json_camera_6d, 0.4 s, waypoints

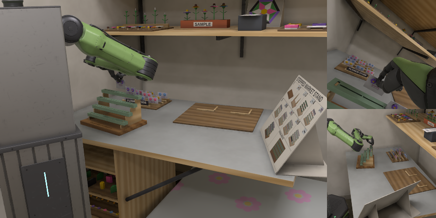R -224 -147 1648, 22 79 57, 61 -57 55, 0, tips 21 47 121, 22 58 126, 5 34 78, -9 33 67. Base. Camera 559, -3 -95 -30
{"arm": {"position": [-0.224, -0.147, 1.648], "rotation": [-0.760, -0.228, 0.609, 0.611, -0.570, 0.549], "gripper": 0.000, "thumb": [0.021, 0.047, 0.121], "index": [0.022, 0.058, 0.126], "middle": [0.005, 0.034, 0.078], "ring": [-0.009, 0.033, 0.067]}, "base": [0.000, 0.000, 0.000]}

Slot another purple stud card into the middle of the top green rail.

{"arm": {"position": [-0.225, -0.135, 1.627], "rotation": [-0.783, -0.173, 0.598, 0.572, -0.579, 0.581], "gripper": 0.000, "thumb": [0.022, 0.053, 0.118], "index": [0.021, 0.051, 0.123], "middle": [0.005, 0.033, 0.079], "ring": [-0.009, 0.033, 0.067]}, "base": [0.000, 0.000, 0.000]}
